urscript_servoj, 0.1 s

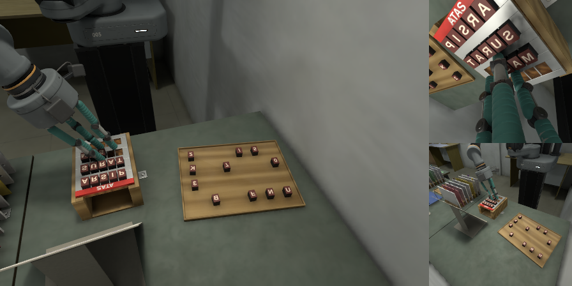R joints 32 -18 38 115 25 46 -57, 527 -54 105, 1 39 -92, -1 -92 -39, 30. Torso joints 764. Camera 1000 28 562, -65 27 -71, 34 94 5
servoj([0.5660, -0.3135, 0.6592, 1.9999, 0.4373, 0.7985, -0.9973])
rq_move(195)
set_torso([0.764])

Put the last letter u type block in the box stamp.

servoj([0.5656, -0.3135, 0.6585, 1.9990, 0.4363, 0.7993, -0.9962])
rq_move(172)
